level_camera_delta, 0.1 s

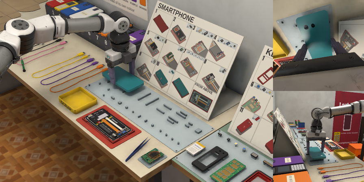R -96 909 1453, 0 100 0, 77 0 63, 80. Camera 949, -3 56 83, 100 5 0

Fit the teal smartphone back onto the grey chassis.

R491491454500500500490
